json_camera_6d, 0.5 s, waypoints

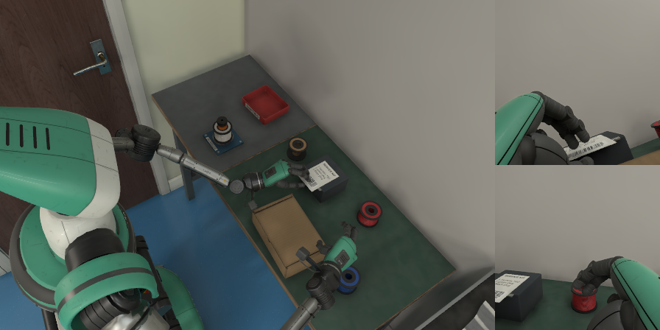R 244 201 1215, -6 -21 97, 82 -57 -7, 69, tips 15 5 124, 24 89 125, 6 89 125, -10 40 66, -22 39 60. L 185 52 1390, 87 26 42, -46 73 50, 15, tips 15 -31 124, 24 -61 125, 6 -62 125, -9 -40 66, -21 -39 59. Base. Camera 1235, 1 -59 -81
{"right": {"position": [0.244, 0.201, 1.215], "rotation": [-0.568, -0.796, -0.211, 0.821, -0.566, -0.073], "gripper": 0.069, "thumb": [0.015, 0.005, 0.124], "index": [0.024, 0.089, 0.125], "middle": [0.006, 0.089, 0.125], "ring": [-0.010, 0.040, 0.066], "little": [-0.022, 0.039, 0.060]}, "left": {"position": [0.185, 0.052, 1.390], "rotation": [0.176, 0.630, -0.756, -0.461, 0.731, 0.502], "gripper": 0.015, "thumb": [0.015, -0.031, 0.124], "index": [0.024, -0.061, 0.125], "middle": [0.006, -0.062, 0.125], "ring": [-0.009, -0.040, 0.066], "little": [-0.021, -0.039, 0.059]}, "base": [0.000, 0.000, 0.000]}

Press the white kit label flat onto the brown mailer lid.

{"right": {"position": [0.244, 0.201, 1.215], "rotation": [-0.568, -0.796, -0.211, 0.821, -0.566, -0.073], "gripper": 0.069, "thumb": [0.014, 0.005, 0.124], "index": [0.024, 0.089, 0.125], "middle": [0.006, 0.089, 0.125], "ring": [-0.010, 0.040, 0.066], "little": [-0.021, 0.039, 0.060]}, "left": {"position": [0.194, 0.052, 1.391], "rotation": [0.176, 0.630, -0.756, -0.461, 0.732, 0.502], "gripper": 0.015, "thumb": [0.015, -0.032, 0.124], "index": [0.024, -0.061, 0.125], "middle": [0.006, -0.061, 0.125], "ring": [-0.009, -0.040, 0.065], "little": [-0.021, -0.039, 0.060]}, "base": [0.000, 0.000, 0.000]}
